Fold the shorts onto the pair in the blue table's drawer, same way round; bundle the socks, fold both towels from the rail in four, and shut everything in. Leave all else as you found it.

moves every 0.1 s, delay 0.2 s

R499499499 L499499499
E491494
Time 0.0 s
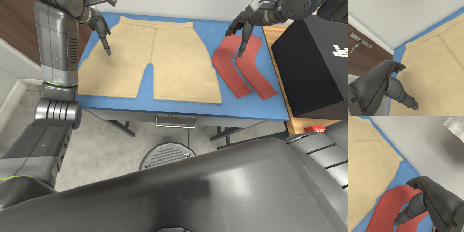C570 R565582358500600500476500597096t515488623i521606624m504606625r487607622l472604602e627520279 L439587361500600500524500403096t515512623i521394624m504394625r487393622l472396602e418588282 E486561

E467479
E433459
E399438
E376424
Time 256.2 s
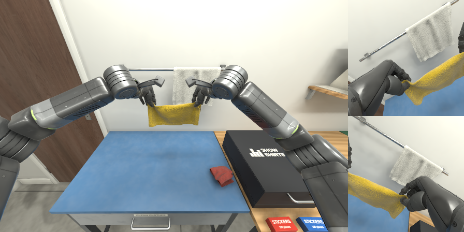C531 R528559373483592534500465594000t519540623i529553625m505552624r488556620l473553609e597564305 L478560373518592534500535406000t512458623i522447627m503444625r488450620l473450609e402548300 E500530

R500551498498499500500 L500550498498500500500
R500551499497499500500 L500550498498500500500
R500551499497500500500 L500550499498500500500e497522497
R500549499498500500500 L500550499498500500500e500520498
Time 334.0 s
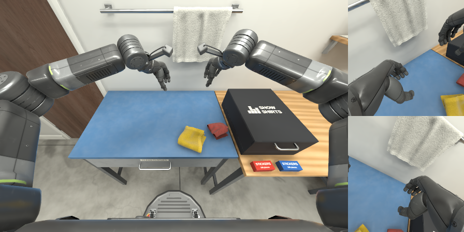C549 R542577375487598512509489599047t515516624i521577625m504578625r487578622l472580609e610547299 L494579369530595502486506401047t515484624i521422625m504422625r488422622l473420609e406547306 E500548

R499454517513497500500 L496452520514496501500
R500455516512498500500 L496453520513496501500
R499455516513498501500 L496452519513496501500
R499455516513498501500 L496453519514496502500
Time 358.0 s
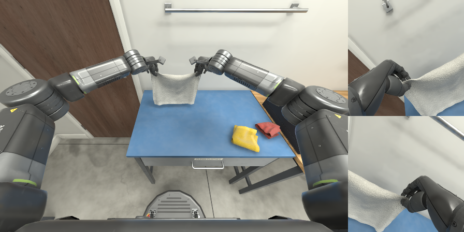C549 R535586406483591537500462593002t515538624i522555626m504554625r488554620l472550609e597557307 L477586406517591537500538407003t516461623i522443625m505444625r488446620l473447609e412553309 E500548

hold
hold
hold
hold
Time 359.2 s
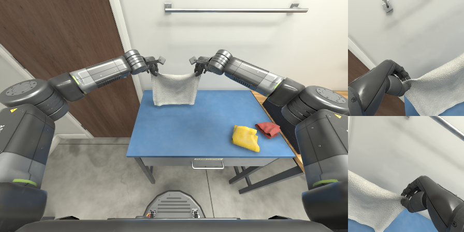C549 R535586406483591537500462593002t515538624i522555626m504554625r488554620l472550609e597557307 L477586406517591537500538407003t516461623i522443625m505444625r488446620l473447609e412553309 E500548

hold
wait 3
R500500498 L500500498
R500506496 L500506496
R500513494 L500512494
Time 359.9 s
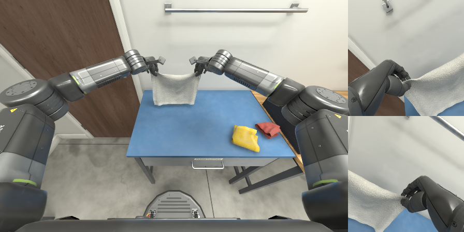C549 R535586406483591537500462593002t515538624i522555626m504554625r488554620l472550609e597557307 L477586406517591537500538407003t516461623i522443625m505444625r488446620l473447609e412553309 E500548

R500516493 L500516493
R500516492 L500516492
R500515484501500500500 L499515485501500500500
R500514476503500500500 L499514476503500500500
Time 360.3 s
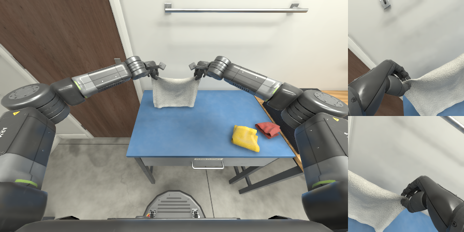C549 R535591405483591537500462593002t515538624i522555626m504554625r488554620l472550609e599560306 L477591404517591537500538407003t516461623i522443625m505444625r488446620l473447609e411556308 E500548

R500513472504500500500e515511488 L500513471504500500500
R500513472503500500500e514510488 L500513472504500500500
R500515474503500500500e512512488 L500515474503500500500
R500518475503500500500e510514489 L500518475502500500500
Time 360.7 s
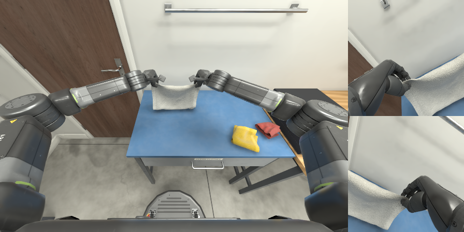C549 R535598395483590541500458591002t515538624i522555626m504554625r488554620l472550609e604566302 L477598395517589541500542409003t516461623i522443625m505444625r488446620l473447609e405562305 E500548

R500517476503500500500 L500517476503500500500
R500517476502500500500 L500517476503500500500
R500516475502500500500 L500516475503500500500e492512491
R500516475503500500500 L500516475502500500500e492511491
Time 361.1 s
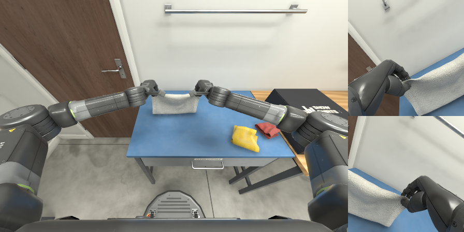C549 R535606385483588545500454589002t515538624i522555626m504554625r488554620l472550609e609571297 L477606385517588545500546411003t516461623i522443625m505444625r488446620l473447609e400568301 E500548

R499517475503500500500t502521492 L500517476502500500500e493513491
R500517476503500500500 L500517476503500500500e495514491
R500518476 L500518476503500500500
R500519476502500500500 L500518475502500500500
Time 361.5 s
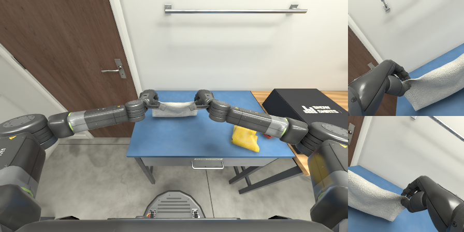C549 R535613375483586549500451587002t515538624i522555626m504554625r488554620l472550609e613577292 L477613375517586548500549413003t516461623i522443625m505444625r488446620l473447609e397573297 E500548

R500519476 L500519475501500500500
R500519476502500500500m500495498 L500519476502500500500
R500519475e504510489 L500520476e497513491
R500519475501499500500i498485494 L500519476502500500500e497512491
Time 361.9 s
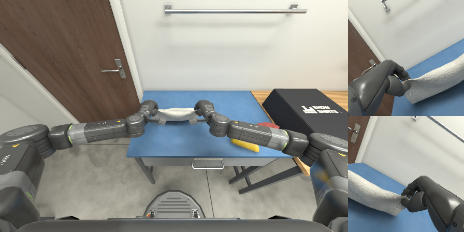C549 R535622365483584551500448586002t515538624i522556626m504554625r488554620l472550609e615583287 L477621365517584551500552414003t516460623i522443625m505444625r488446620l473447609e395580293 E500548

R500519476502500500500 L500519476e498513490
R499519476502500500500l500499500 L500519476501500500500e498514489
R499518477 L500518477502500500500e499513490
R500517479502500500500 L500517478502500500500
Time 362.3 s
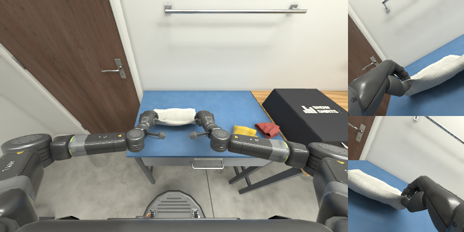C549 R535630355483583553500446584002t515538624i522556626m504554625r488554620l472550609e617588282 L477630355517583553500554416003t516460623i522443625m505444625r488446620l473447609e394586288 E500548

R500516480 L500516480
R500517480501500499500 L500517480501500500500
R500516480501500499500 L500517480502500500500
R500516480502500500500 L500516480
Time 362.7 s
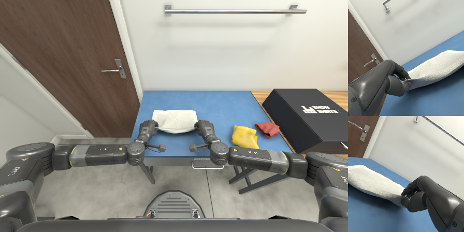C549 R535637348482582555500444583002t515538624i522556626m504554625r488554620l472550609e617593277 L477637347518582555500556417002t516460623i522443625m505444625r488446620l473447609e393591284 E500548

R500515480 L499514480501500500500e500508493
R500513480 L500513480e500507494
R500512480 L500512480e500508492
R500511481 L500511481e501508492
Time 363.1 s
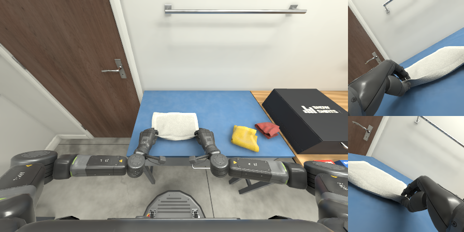C549 R535645338483581557500442582002t515538624i522556626m504555625r488554620l472550609e617597272 L477644338518580557500558418002t516460623i522443625m505444625r488446620l473447609e393596280 E500548

R500507487 L500507488
hold
hold
L500500500
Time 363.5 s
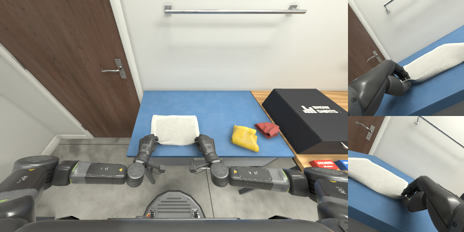C548 R535649332483580557500442582002t515538624i522556626m504555625r488554620l472549609e617600269 L477648332518580557500558418003t516460623i522443625m505444625r488446620l473447609e394599278 E500548

hold
hold
L500500501
L500501502
hold
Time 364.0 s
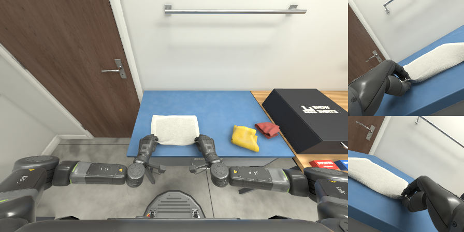C549 R535649332483581557500442582002t515538624i522556626m504555625r488554620l472549609e617600269 L477648331518581557500558418003t516460623i522443625m505444625r488446620l473447609e394599277 E500548

hold
R500499499 L500499499
R500499498t502516493i498488495m500497498r500502500l499503500 L500498498t501486495i499509497m500504498r500498501l499498500
R500498498t500503498i499499498m500504499r500508501l498511501 L500498498t500499499i499500499m499497500r500493501l500494500
R500498498t500491500i499509499m500511500r500510501l500517500 L500498498t499510501i499492500m499491500r500490501l500487500
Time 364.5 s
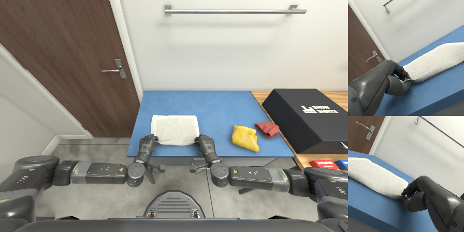C549 R535649332483581557500442582002t515538624i522556626m504555625r488554620l472549609e618600269 L477649332518581557500557418002t516460623i522443625m505444625r488446620l473447609e394599278 E500548

R500498498t500488501i499512500m500511501r500510501l500514500 L500498497t499513501i500491500m500490500r500490500l500487500
R500498497t500487501i499511500m500509501r500507500l501507499 L500498497t499513501i500491500m500492500r500493500l500493500
R500497497t500493501i500505500m500503500l501505499 L499498498i500496500m500497500l500495500
R500498498t500494501 L499498498i500499500
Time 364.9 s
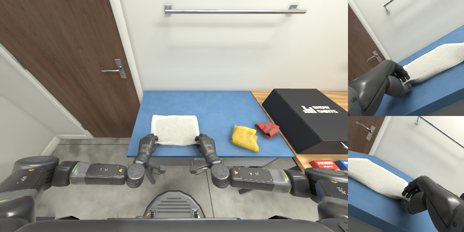C549 R535648331483581557500442582016t515532624i521563625m504564625r488564621l472565610e618600268 L477648331518581557500557418017t515467624i521436625m504436625r488436621l473436610e393599277 E500548

R499498498i500499500 L500498497t500506501
R499497497t499494500i500501500m500502500r500502500l500503500 L500497497t500508501i500498500m500497500r500497500l500496500
R500491496498500500500t499491500i500504500m500505500r500505500l500505500e503494503 L500491497498500500500t500510500i500495500m500495500r500494500l500494500
R500484496495500500500 L500485496495500500500t500510500
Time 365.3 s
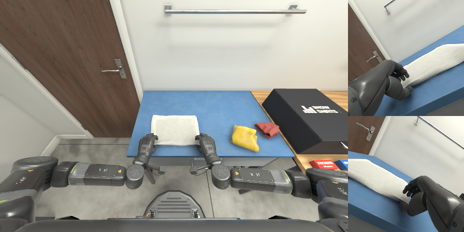C549 R536647330483581557500442582026t515527624i521568625m504567625r488568621l473569609e618599268 L477647330518581557500557418026t515473624i521432625m504433625r488432621l473431610e393599277 E500548

R500481496494500500500t500499500i500503500 L500481496494500500500t500503500
R500482496494500500500 L500481496495500500500t500498500
R500488497 L500488498497500500500t500496500
L500495499
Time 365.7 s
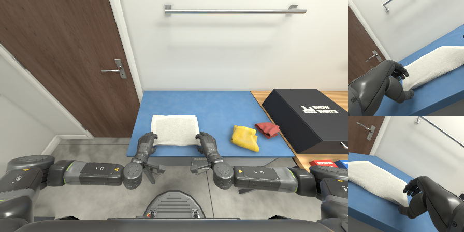C549 R535642328483584552500447585038t514519624i521572625m504572625r488572621l473574609e620596269 L477642328518584552500553415041t515483624i521427625m504428625r488427621l473425610e391597277 E500548

L500499500
hold
hold
hold
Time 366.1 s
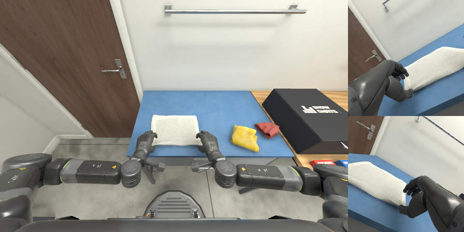C549 R536639327483585549500450586037t515521624i521572625m504572625r488573621l473574609e621595269 L477639327517585550500550414037t515479624i521427625m504428625r488427621l473425610e391596278 E500548

R500500501
hold
R500499501
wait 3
R498497500498494498500t500495500i500505500m500505500r500506500l500506500 L501497506498506502500t500506500i500494500m500494500r500494500l500494500e496488506
R495494500496487496500t500493500i500508500m500508500r500508500 L503494512496512503500t500507500i500492500m500492500r500493500l500492500e491478509
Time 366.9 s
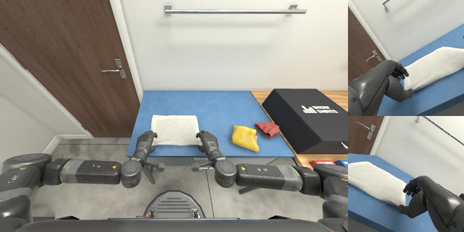C549 R536639327483585550500450586037t515521624i521572625m504572625r488573621l473574609e621595269 L477639327518585550500550414037t515479624i521427625m504428625r488427621l473425610e391596278 E500548

R494493501495484496500l500505500 L504492514495514504500i500494500e489475508
R494493501495485496500l500504500 L503492513495514504500t500503500e491476507
R495493501495485496500 L503492514496514504500e492476507
R495493500495485496500 L503492514496515504500e494476507
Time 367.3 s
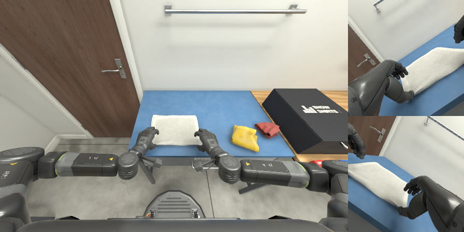C549 R534637327480588543485454587049t514515624i521579626m504579625r488580621l473580609e624589270 L478637331520588543486546412050t515485624i521420625m504421625r487420621l473418610e388589280 E500548

R494493500495485496500 L504491514496515503500e496476508
R494493500495484495500 L504492513495514503500e498476510
R494493500495484495500 L504493513495514504500e499475511
R494493501495485496500 L504492514496514504500e502473513
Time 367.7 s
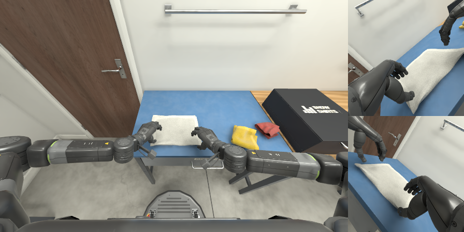C549 R531635327477592531463462585051t515514624i521580625m504580625r488580621l473583609e626581272 L480634336523592533465539415052t515486624i521420625m504420625r488420621l473417610e385579284 E500548

R494493500495485496500 L504492513496514504500
R494493500495485496500 L504492513496514504500
R494493500495485496500 L505492513495514503500
R494493500495486496500 L505492512496513503500
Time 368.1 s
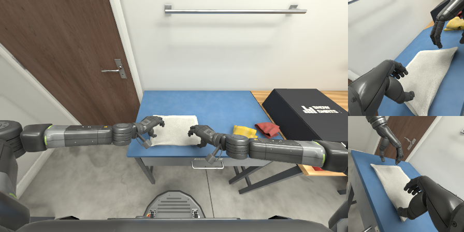C549 R529633326478596519442471576051t515514624i521580625m504580625r488580621l473583609e627572277 L482632341523595522446531422052t515486624i521420625m504420625r487420621l473417610e386567289 E500548

R496495500497491498500e496487509 L502494508498508502500
Re500506498 L500497502499503501500
Re502517492
Re502520490
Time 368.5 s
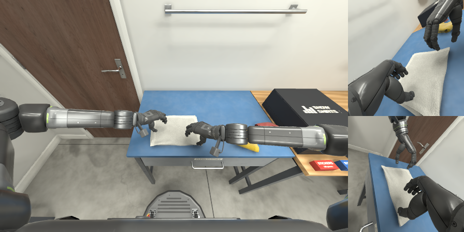C549 R527630326480597509427479565051t515514624i521580625m504580625r488580621l473583609e625563282 L484629346522597513432525431052t515486624i521420625m504420625r488420621l473417610e391555295 E500548

Re501520490
Re500519491
Re500520490
Re499520490
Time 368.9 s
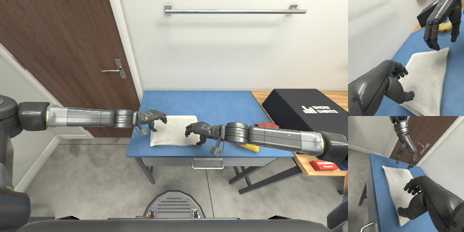C549 R527630326480597509427479565051t515514624i521580625m504580625r488580621l473583609e626571279 L483629346522597512431524431052t515486624i521420625m504420625r487420621l473417610e391554296 E500548

R498499499500498499500t500497500i500503500m500503500r500503500l500502500e497518494 L502500500500502500500t500503500i500497500m500497500r500497500l500497500
R492500499500492497500t500492500i500507500m500507500r500508500l500506500e493510505 L508501504500508502500t500508500i500492500m500493500r500492500l500493499
R485501499500487496500i500507500e489501517 L514502509499514505500t500507500i500493500m500493500
R483502500500485496500 L517502513499517506500l500497500
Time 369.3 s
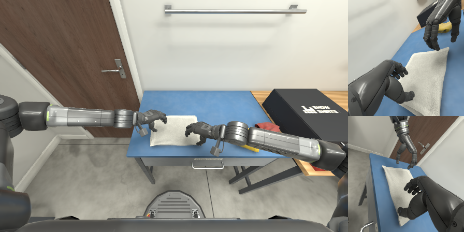C549 R526630326480598509426479564053t515513624i521581625m504581625r488581621l473584609e625579275 L484629346522597512431524432053t515487624i521419625m504419625r487419621l473416610e392554296 E500548

R483502499500484495500l500501500 L516503513500517506500l500499500
R485501499500486495500 L514501511500515505500
R486501498500487496500 L513500510500513504500e545477514
R485501498500487496500 L514500509500514505500e536491511
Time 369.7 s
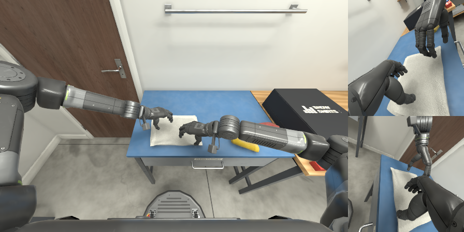C549 R520631326485599505413485547066t514506624i521588626m504587625r488588621l473589609e620579283 L490631350517598506415518450066t515494624i521413625m504412625r487412621l473410609e409538306 E500548

R483501498500485495500 L515503509500516506500e533500510
R481501499500484495500 L515504510499517506500l499497499e533505510
R482502499499484495500 L516504511499517506500e532509509
R482502499500484495500 L517502511500517506500e530512508
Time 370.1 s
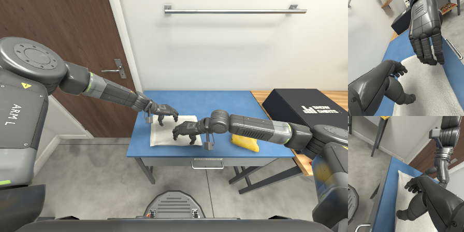C549 R514632325491600502405491528066t514506624i521588626m504587625r488588621l473590609e613577291 L496632355511599503405511469067t515494624i521413625m504412625r487412621l474413610e426532312 E500548

R482502497500484495500 L517502511500517506500e531515507
R486500498500488497500 L512501508500513504500e524513505
R492500498500494498500 L506500503e511509503
R498499499 L501499499500501500500
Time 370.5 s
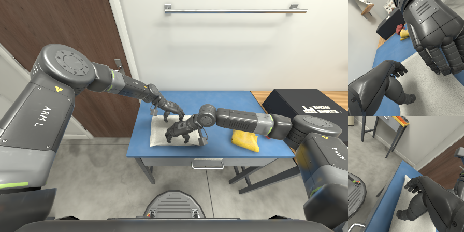C549 R506634325498600500400498505066t514506624i521588626m504587625r488588621l473590609e604576300 L503634360502600500400502494067t515494624i521413625m504412625r487412621l473413610e439537315 E500548

R500499499500500500500
hold
hold
hold
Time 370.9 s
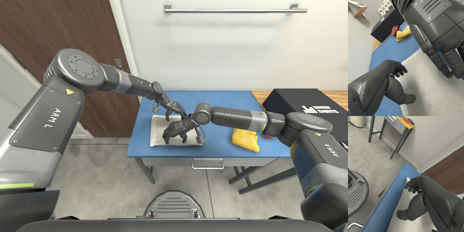C549 R505634324500600500400500499066t514506624i521588626m504587625r488588621l473590609e601576301 L504634360500600500400500500067t515494624i521413625m504412625r487412621l473413610e442538316 E500548

hold
hold
L499498499
hold
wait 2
